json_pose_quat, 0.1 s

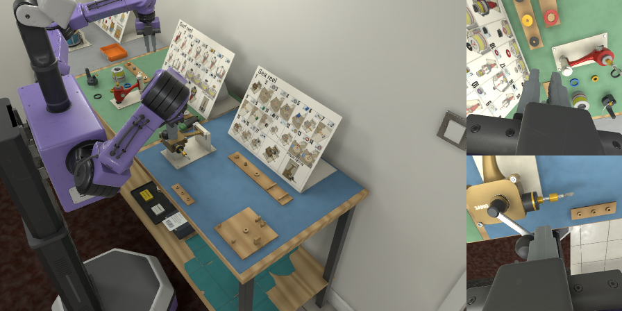R 363 -22 170, 1 1 -100, 12 -99 -1, 0. L 486 440 258, 0 0 -100, -94 34 0, 15. Base. Camera -10 -1050 1043, 38 64 -67, 86 -51 0
{"right": {"position": [0.363, -0.022, 0.170], "rotation": [0.004, -0.998, -0.060, -0.005], "gripper": 0.000}, "left": {"position": [0.486, 0.440, 0.258], "rotation": [0.000, -0.575, 0.818, -0.002], "gripper": 0.015}, "base": [0.000, 0.000, 0.000]}

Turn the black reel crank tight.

{"right": {"position": [0.319, 0.034, 0.169], "rotation": [0.000, -0.998, -0.058, 0.000]}, "left": {"position": [0.487, 0.441, 0.257]}}
